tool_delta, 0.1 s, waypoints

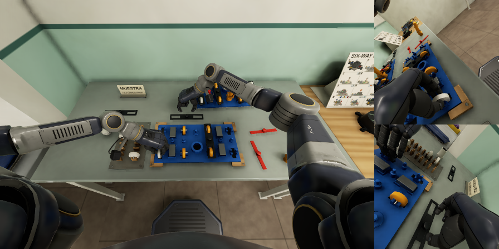R -2 548 472, 0 100 0, -100 0 -1, 28, tips 14 17 124, 15 76 126, 6 44 74, -10 40 66, -22 39 60. L -120 563 248, 4 100 0, -100 4 3, 9, tips 14 -35 124, 22 -58 126, 4 -58 125, -13 -52 122, -28 -54 109. Base. Head 0 55. Camera 1446, 0 82 57, 100 0 0

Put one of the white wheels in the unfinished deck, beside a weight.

R500500504500500500492t501505500i500494500m500500499r500500499l500500499 L500500498498501500491t499500500i499500500m500501500r500500500l500501500 B500500500 E500500
